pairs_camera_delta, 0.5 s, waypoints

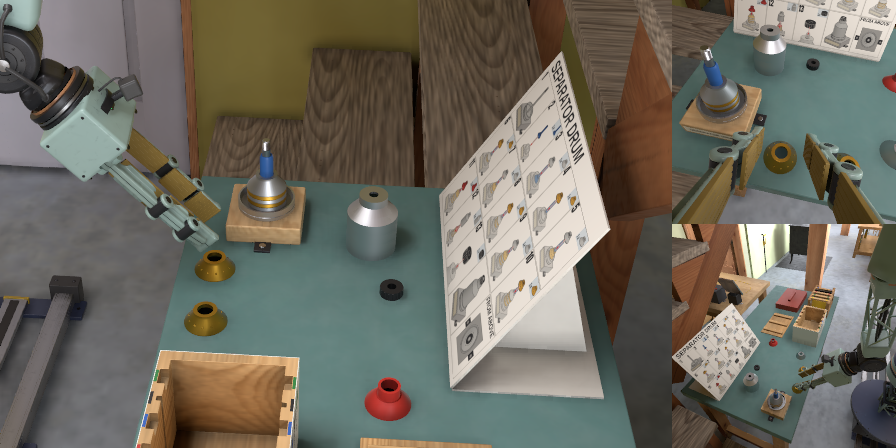R -187 -7 1479, 64 61 48, 4 59 -80, 56. Camera 971, 3 -80 -60

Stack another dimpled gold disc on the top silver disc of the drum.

position x=+14 y=+34 z=+26
